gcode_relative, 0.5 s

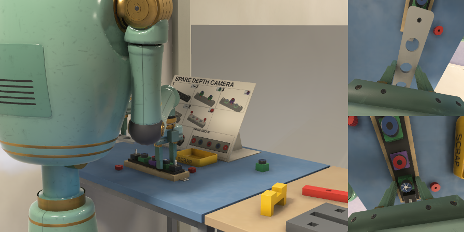R 371 -145 38, 0 -1 -100, 91 -41 0, 46. L 474 88 91, -1 0 -100, -92 40 1, 45. Base. Camera -1105 -790 496, 91 38 -18, 38 -92 -1

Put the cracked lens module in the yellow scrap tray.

T1 G91 G1 X0.0 Y0.1 Z-0.4 A0.0 B0.2 C0.2 S0.0
T2 G91 G1 X0.0 Y0.0 Z0.0 A0.0 B0.0 C0.0 S35.0
